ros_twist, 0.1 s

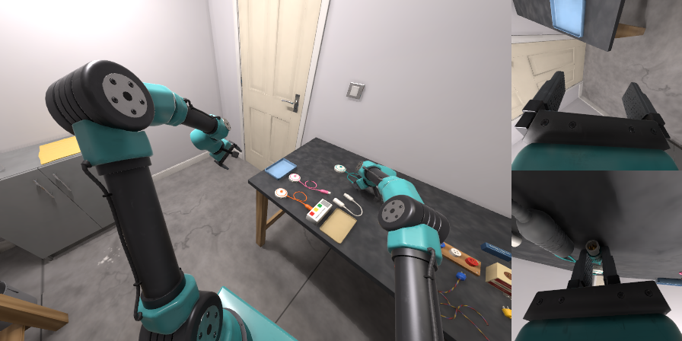R 918 -110 23, 44 30 -85, -79 57 -21, 18. L 555 476 224, 56 -20 -81, -77 23 -59, 94. Camera 43 43 710, 66 38 -65, 50 -86 0

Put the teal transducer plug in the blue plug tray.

right_twist: {linear: {x: -0.032, y: 0.052, z: 0.107}, angular: {x: 0.08, y: 0.04, z: -0.09}}
right_gripper: {position: 0.000}
left_twist: {linear: {x: 0.000, y: 0.000, z: 0.000}, angular: {x: 0.00, y: 0.00, z: 0.00}}
left_gripper: {position: 0.094}
